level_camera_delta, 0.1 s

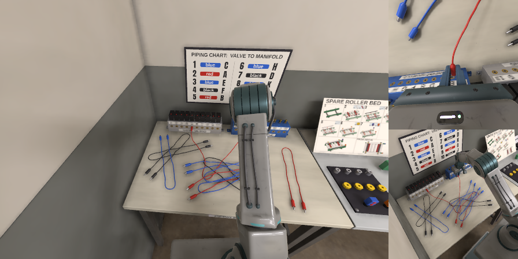R 269 619 679, 3 98 18, -99 0 14, 12. Base. Camera 706, 0 66 75, 100 0 0

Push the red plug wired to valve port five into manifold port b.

R514519518500493500488 B500500500
